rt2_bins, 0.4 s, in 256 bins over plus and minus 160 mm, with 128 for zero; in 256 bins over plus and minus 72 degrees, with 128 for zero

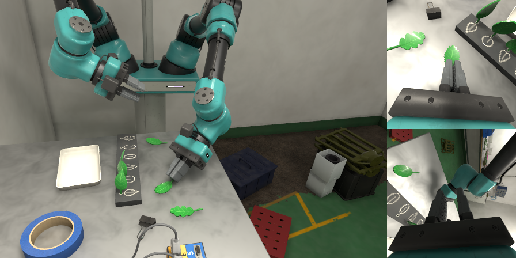R 685 -24 188, 1 88 -48, 0 48 88, 22. L 849 66 26, 53 -61 -58, -75 -66 0, 3. Camera 1424 16 504, -85 14 -51, 13 99 5

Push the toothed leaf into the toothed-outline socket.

0 128 128 128 128 128 128 195 79 134 186 119 123 107 255
